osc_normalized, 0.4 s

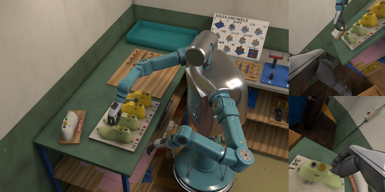R 632 43 956, 0 0 -100, 83 56 0, 3, tips 15 38 124, 24 52 125, 6 60 125. L 449 350 997, 0 0 -100, -87 50 0, 96, tips 15 12 123, 21 -106 124, 4 -106 125. Base. Camera 718 1247 2246, -15 -72 -67, -97 23 -3

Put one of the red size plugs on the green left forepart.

[-0.005, -0.002, -0.081, 0.010, -0.017, 0.000, 1.00, 0.000, 0.000, 0.000, 0.000, 0.000, 0.000, 0.000, 0.000, 0.000, 0.000, 0.000, 0.000, 0.000, 0.000, 0.000, -1.00, 0.000, 0.000, 0.000, 0.000, 0.000, 0.000, 0.000, 0.000, 0.000, 0.000, 0.000, 0.000]
